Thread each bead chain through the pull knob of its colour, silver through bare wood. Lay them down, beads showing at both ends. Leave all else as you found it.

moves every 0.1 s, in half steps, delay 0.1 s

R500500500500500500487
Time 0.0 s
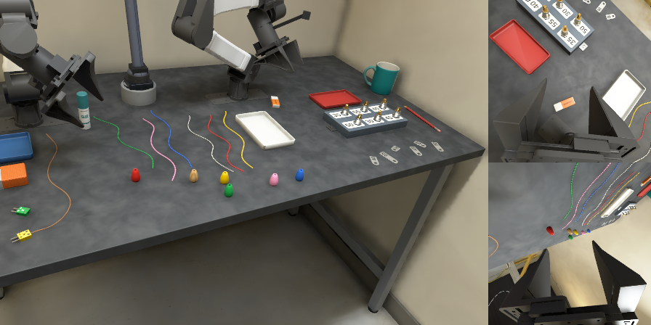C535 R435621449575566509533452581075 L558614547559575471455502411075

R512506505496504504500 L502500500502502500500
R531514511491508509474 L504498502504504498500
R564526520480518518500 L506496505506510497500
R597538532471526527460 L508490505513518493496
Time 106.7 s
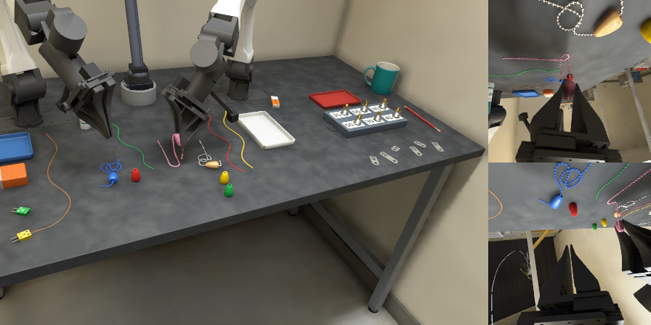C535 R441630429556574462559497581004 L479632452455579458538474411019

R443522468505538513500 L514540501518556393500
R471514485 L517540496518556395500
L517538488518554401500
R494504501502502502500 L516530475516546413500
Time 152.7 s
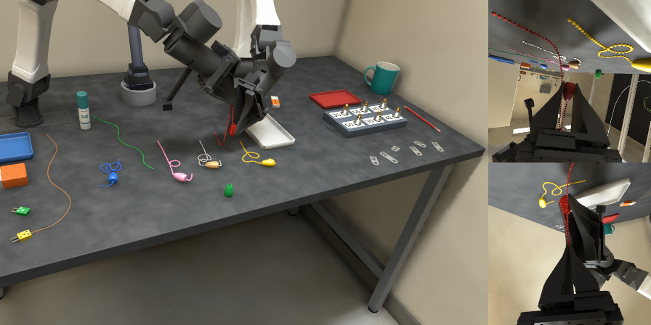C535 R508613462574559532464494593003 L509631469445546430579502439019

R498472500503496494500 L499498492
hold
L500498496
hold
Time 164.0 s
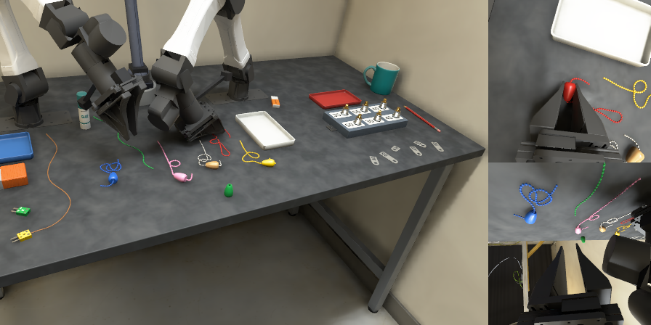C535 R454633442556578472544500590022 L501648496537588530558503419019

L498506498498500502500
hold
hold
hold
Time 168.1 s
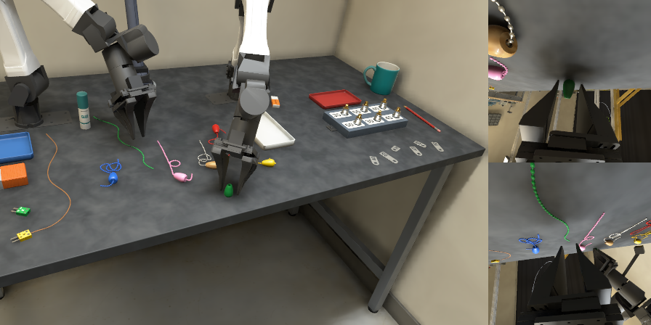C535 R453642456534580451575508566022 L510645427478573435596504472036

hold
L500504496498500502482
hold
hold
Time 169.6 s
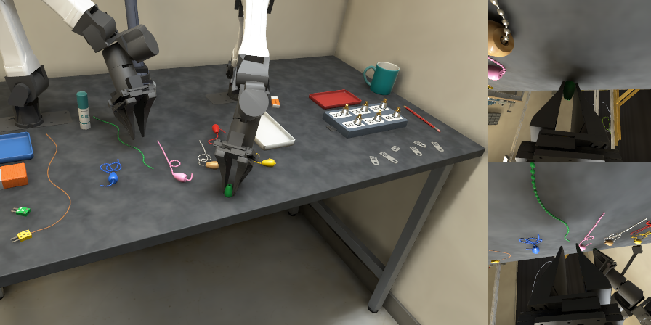C535 R453642456534580451575508566022 L510643427478573435596504472019

L559472554532518477500
L583488574548526464500
L596502586559532455500
L606510591567534452500
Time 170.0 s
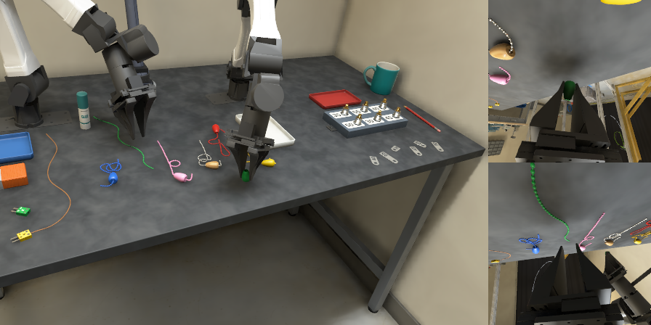C535 R453642456534580451575508566022 L526641441490593465589493455019

L612508591571536451500
L611506593571536451500
L611504597571536451500
L611504597571536451500
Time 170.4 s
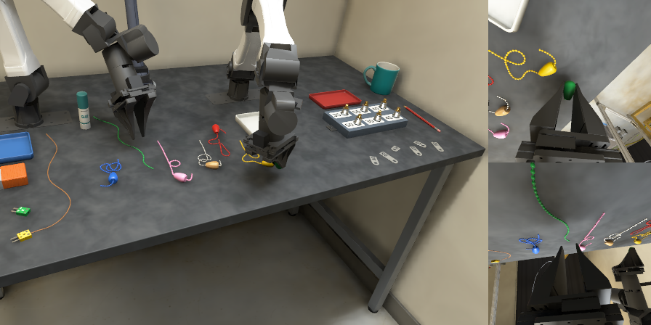C535 R453642456534580451575508566022 L545642456515599504576491435019

L610504593565534454500
L600506584545524468500
L587512577526514482500
L563524556
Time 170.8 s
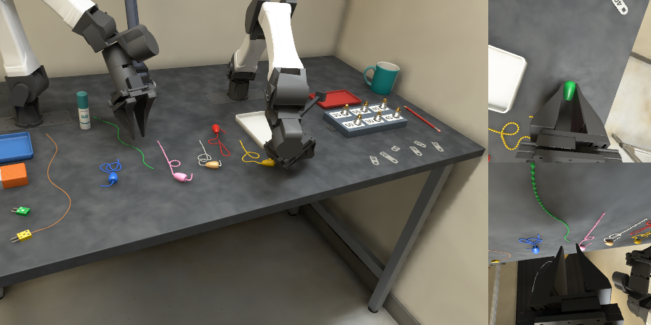C535 R453642456534580451575508566022 L564644472539587529563498422019

L541536532
L523534514
L511522507500500498539
L504514502
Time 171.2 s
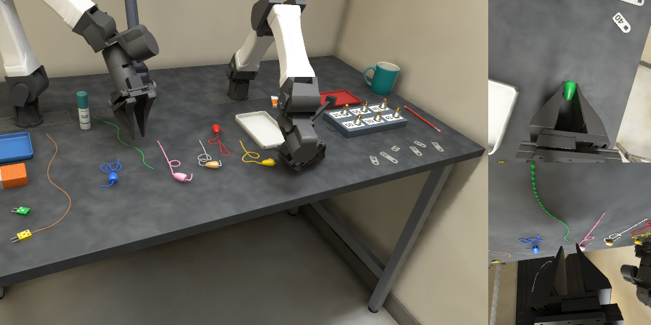C535 R453642456534580451575508566022 L569649477540586530562498422043

hold
hold
L505506492496502502500
L503500490491502505500
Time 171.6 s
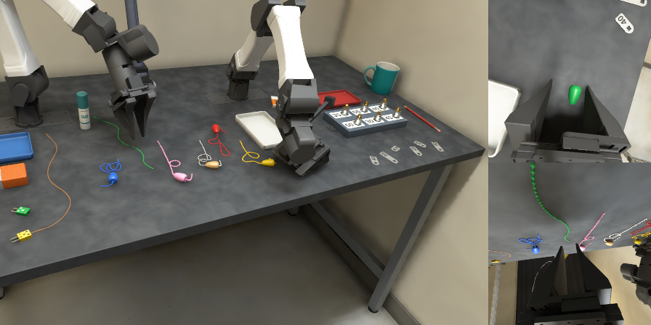C535 R453642456534580451575508566022 L569649477540586531562500422058

L501496490487502511500
L501496490487502509500
hold
hold
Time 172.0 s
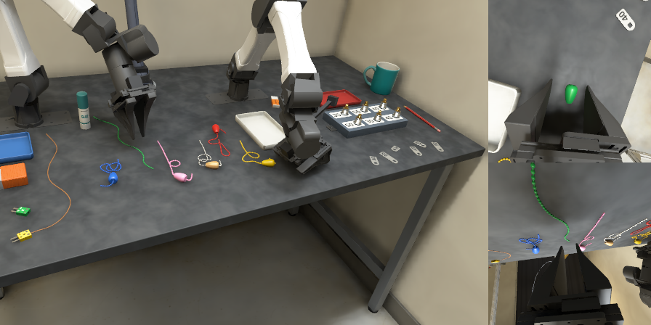C535 R453642456534580451575508566022 L569648476536589526562498421058

hold
hold
hold
hold
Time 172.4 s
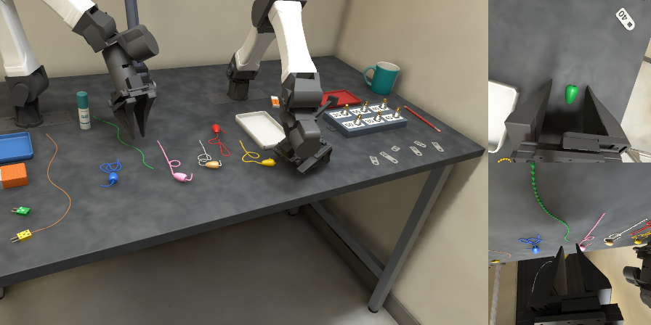C535 R453642456534580451575508566022 L569648476536589526562498421058

hold
hold
hold
hold
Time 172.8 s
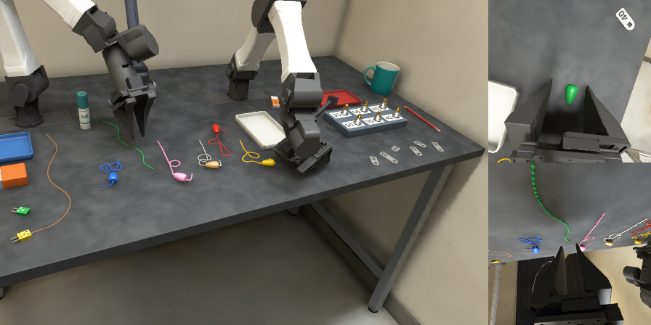C535 R453642456534580451575508566022 L569648476536589526562498421058

hold
hold
hold
hold
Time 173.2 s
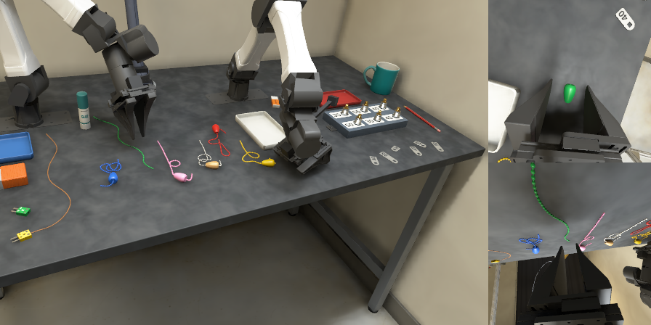C535 R453642456534580451575508566022 L569648476536589526562498421058

hold
hold
R504512500 L498500496498502502492
R506524501 L499500494498502502483
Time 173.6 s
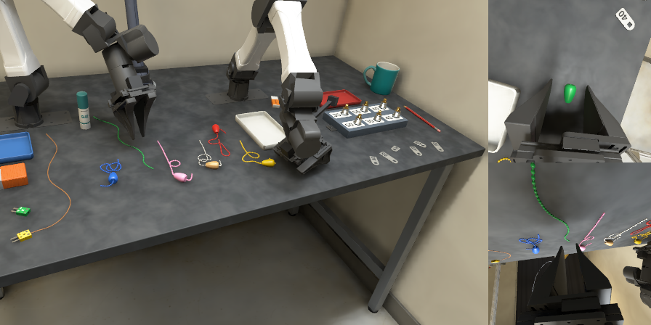C535 R453642456534580451575508566022 L569648476536590526562498421056

R504534500 L499498494
R502538500 L497498494498500502493
R502534498 L497500494
R502526496 L496500496
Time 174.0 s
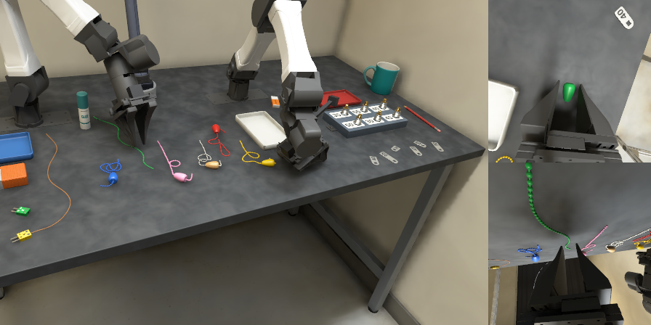C535 R453649456534580451575508565022 L568648475536590525561498421034

R504516498 L496500498
R502510498
R502504498
R502504500500502500484 L498502500500500500484
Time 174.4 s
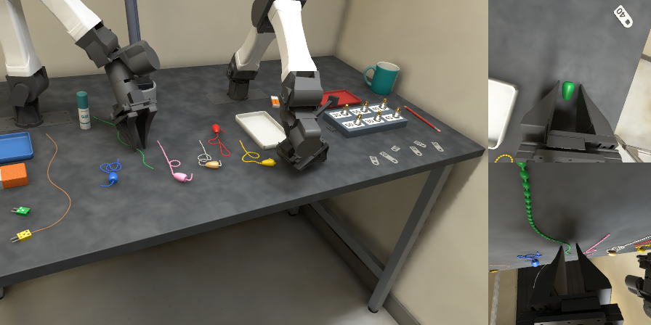C535 R454651456534580451575508565022 L568648475536590525561498421034

hold
hold
L498500502500500500497
hold
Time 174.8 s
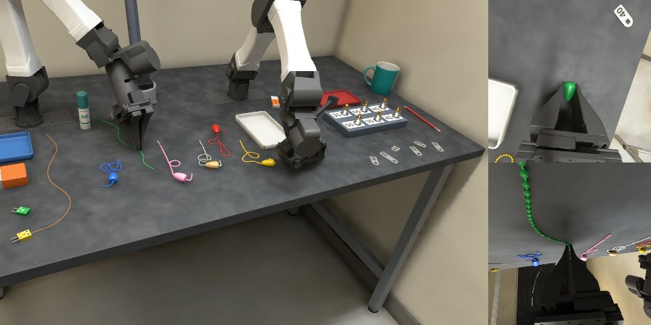C535 R454651456533580450576509565003 L568648475536590525561498421019

L500500500
L500500500500498500496
L500500498500498500509
hold
hold
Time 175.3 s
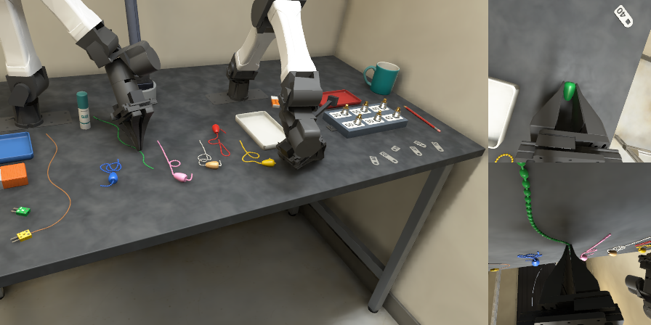C535 R454651456533580450576509565003 L568648475536590525561498421019

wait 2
R506498503 L500486502
R508492501502500498500 L496468500500500504500
R517478494504490498500 L475448492490502515500
R523466488506474499500 L449438483479502530500
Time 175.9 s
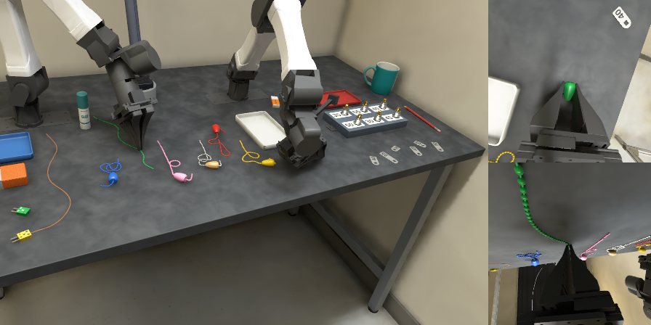C535 R454650456534580451575508565003 L568645475535590525561498421019

R532454479508448497500 L412450477467502545500
R537450475511426495500 L380470472460504556500
R539444476513410493500 L356484472456504562500
R532440479511408491500 L348488471454504564500
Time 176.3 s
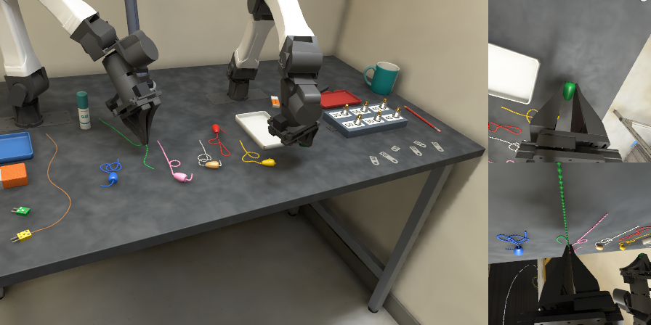C535 R461641452551583476542501591003 L547636470501600501560500420019

R521446488509426491500 L344488473454504564500
R511458495505448492500 L344486475454504564500
R504474498502472496500 L342486477455504566500
R502484500 L346488477456504564500
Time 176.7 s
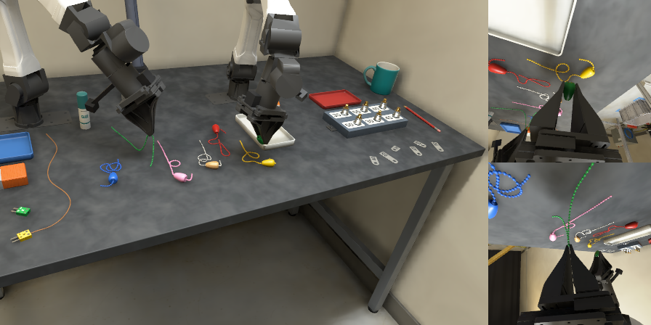C535 R463633450559581499506496600003 L518634465460588473558501418019

R502490500 L351490481456504562500
R502490500 L361492486458504560500
R500490500 L366494489465506553500
R500490502 L372494490474506542500
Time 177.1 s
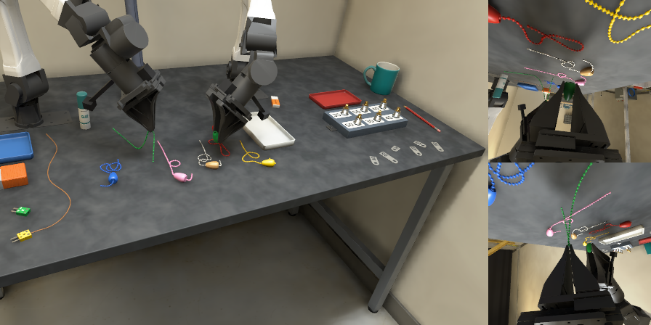C535 R464631450559581500505496600003 L494633462433560456556501417019

R500484504502498496500 L385494485486504525500
R500476502501496492500 L399494480
R500464502502494484500 L418502472500502504500
R500452498502494476500 L435506468
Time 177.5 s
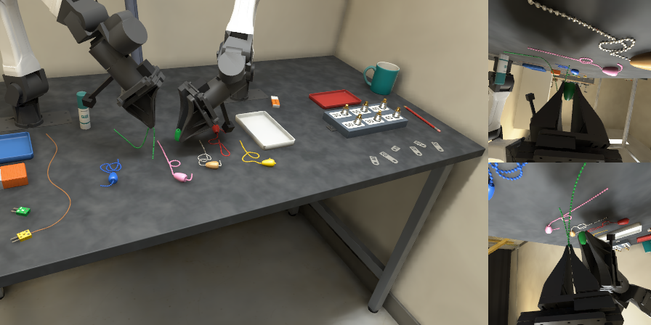C535 R464628450562579501504495600003 L473632459424546453553502415019

R502444498503492470500 L451504469
R502440498501492468500 L464502476
R504444498501492470500 L477502484
R506450499501492474500 L487500489
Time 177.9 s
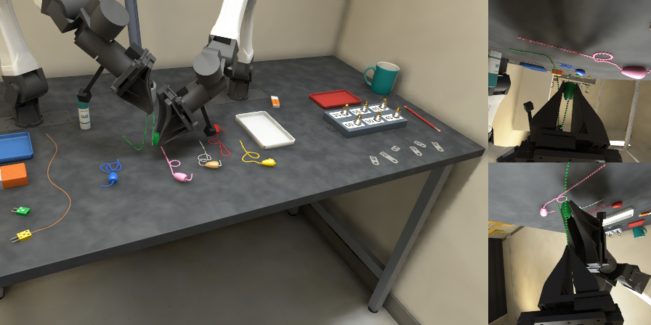C535 R464618450575566505499494600003 L465633455424546454553502415019

R506466501500494482500 L495500491
R504480500499496488500
R502490500
hold
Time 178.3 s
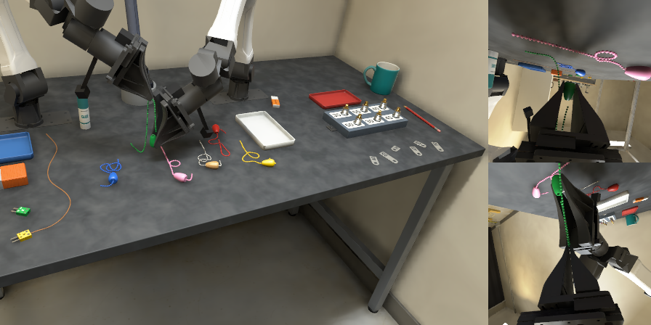C535 R464612450581558507496493600003 L463633454424546454553502415019

hold
hold
hold
hold
